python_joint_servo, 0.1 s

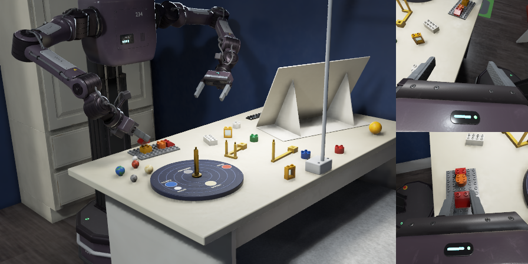R joints 75 65 -99 83 -43 42 -148, 513 -252 65, 9 76 -64, 99 -11 0, 30. L joints 26 84 -51 121 -31 21 -132, 407 166 112, 21 -79 -57, -97 -26 0, 110. Torso joints 678. Base. Camera 1842 -1195 604, -71 64 -31, 68 74 -3
right.servo_j([1.318, 1.139, -1.725, 1.445, -0.748, 0.724, -2.578])
right.gripper.move(0.030)
left.servo_j([0.462, 1.458, -0.891, 2.110, -0.547, 0.367, -2.297])
left.gripper.move(0.110)
torso.move(0.678)
base.move(0.000, 0.000, 0.000)

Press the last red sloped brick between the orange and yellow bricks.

right.servo_j([1.318, 1.136, -1.726, 1.443, -0.750, 0.727, -2.582])
right.gripper.move(0.001)
left.servo_j([0.461, 1.459, -0.891, 2.111, -0.546, 0.367, -2.297])
